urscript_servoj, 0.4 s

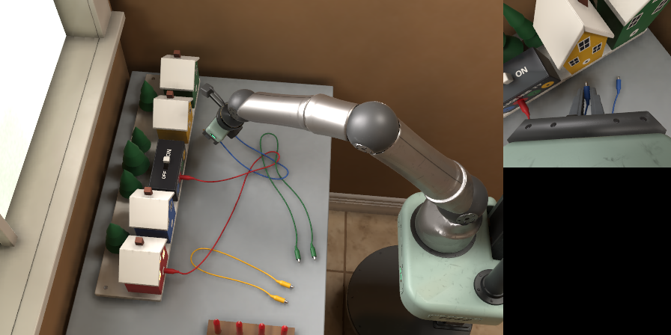R joints -10 37 -35 97 33 26 -14, 654 -194 72, 43 -22 -87, -46 -89 0, 11. Torso joints 414. Camera 463 724 1441, 5 -51 -86, -100 -9 0
servoj([-0.1659, 0.6435, -0.6085, 1.6902, 0.5819, 0.4494, -0.2441])
rq_move(230)
set_torso([0.414])

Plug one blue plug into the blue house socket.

servoj([-0.3070, 0.5612, -0.5897, 1.7327, 0.5083, 0.4607, -0.2370])
rq_move(255)
